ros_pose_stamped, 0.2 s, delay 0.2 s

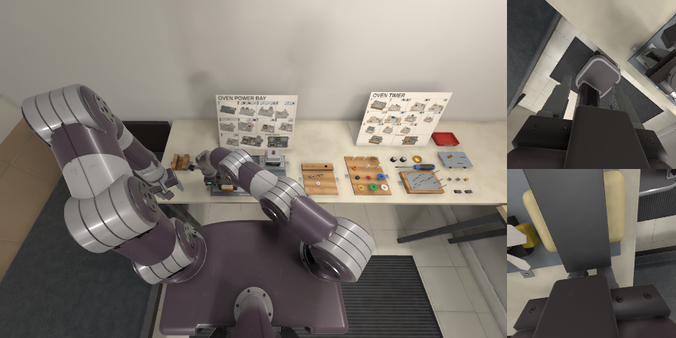R 420 196 40, -1 0 -100, -100 1 1, 19. L 308 328 207, 0 0 -100, 47 -88 0, 64. Base. Camera 9 3 909, 50 0 -87, -1 -100 0
right_pose: {position: {x: 0.4204, y: 0.1958, z: 0.0401}, orientation: {x: 0.705, y: -0.710, z: -0.005, w: 0.002}}
right_gripper: {position: 0.0187}
left_pose: {position: {x: 0.3075, y: 0.3277, z: 0.2067}, orientation: {x: -0.971, y: -0.241, z: -0.002, w: 0.000}}
left_gripper: {position: 0.0638}
base: {forward: 0.0000, left: 0.0000, turn_left: 0.000}

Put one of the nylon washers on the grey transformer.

right_pose: {position: {x: 0.4202, y: 0.1950, z: 0.0309}, orientation: {x: 0.705, y: -0.710, z: -0.005, w: 0.002}}
right_gripper: {position: 0.0000}
base: {forward: -0.0001, left: 0.0001, turn_left: 0.000}
